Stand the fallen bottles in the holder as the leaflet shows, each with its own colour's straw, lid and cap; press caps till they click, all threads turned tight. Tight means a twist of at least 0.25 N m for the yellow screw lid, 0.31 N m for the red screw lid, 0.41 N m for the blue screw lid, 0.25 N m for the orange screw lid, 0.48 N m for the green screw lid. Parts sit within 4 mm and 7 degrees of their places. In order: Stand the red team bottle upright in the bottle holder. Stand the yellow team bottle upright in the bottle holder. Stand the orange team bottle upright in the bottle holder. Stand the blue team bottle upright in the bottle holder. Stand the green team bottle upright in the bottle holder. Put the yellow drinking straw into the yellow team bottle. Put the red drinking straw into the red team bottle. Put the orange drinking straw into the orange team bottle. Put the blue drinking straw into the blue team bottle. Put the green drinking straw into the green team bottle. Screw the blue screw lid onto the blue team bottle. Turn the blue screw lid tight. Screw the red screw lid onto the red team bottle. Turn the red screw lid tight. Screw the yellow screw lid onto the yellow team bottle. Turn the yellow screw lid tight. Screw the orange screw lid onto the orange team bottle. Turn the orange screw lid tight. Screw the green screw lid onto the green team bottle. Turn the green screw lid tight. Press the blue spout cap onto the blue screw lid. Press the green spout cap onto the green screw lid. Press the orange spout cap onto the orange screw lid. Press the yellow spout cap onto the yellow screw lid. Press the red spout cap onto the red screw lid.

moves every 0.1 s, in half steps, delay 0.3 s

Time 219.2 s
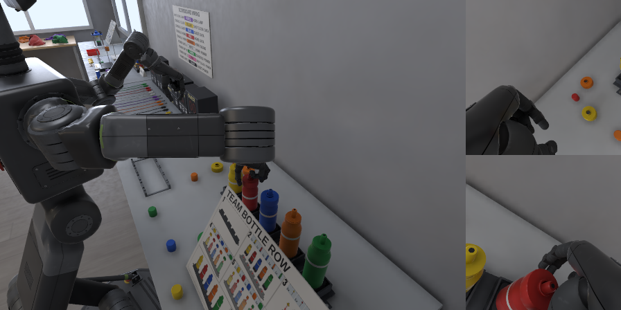C534 R515643424500600499591501542061t515509624i524584625m506584625r490540566l478539559e507556348 L447595493500600500405500468008t515470625i515437626m506457575r490460566l478461559e366597508

R501496501503464500500
hold
hold
hold
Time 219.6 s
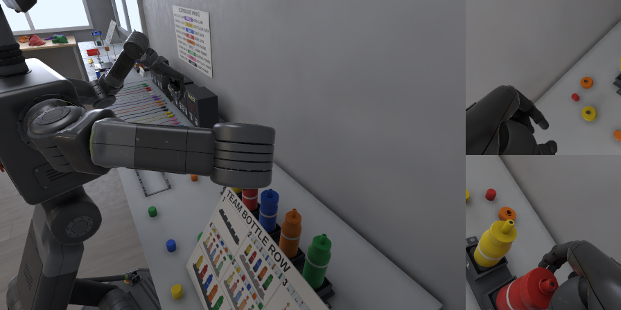C534 R515643423500600499552501586061t515509624i524584625m506584625r490540566l478539559e504556334 L447595493500600500405500468008t515470625i515437626m506457575r490460566l478461559e367597508

R499498499500502500500t500504500i500496500m500496500e500506497
R499498499500504500500t500505500i500495500m500495500e500512497
R500496500500508500500t500505500i500495500m500495500e500518494
R500496500500512500500t500504500i500495500m500495500
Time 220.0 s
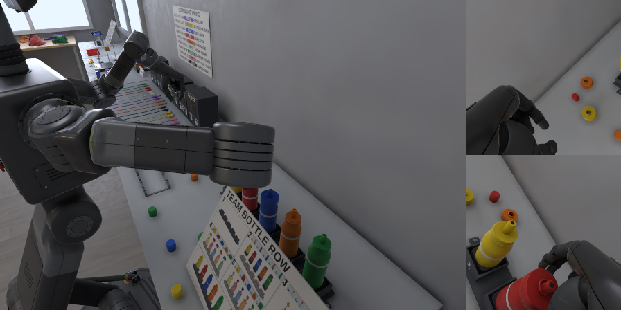C534 R516643424500600500551500586060t515509624i524584625m506584625r490540566l478539559e504556333 L447596493500600500405500468008t515470625i515437626m506457575r490460566l478461559e367597508

R497498500500522500500t500501500i500499500m500499500
R496498499500538500500t501515498i499494499m500494498r500500499l500500499
R497498500500568500500t502530494i499487498m500487496r500500497l501500497
R497498500500598500500t504539489i498482496m499481494
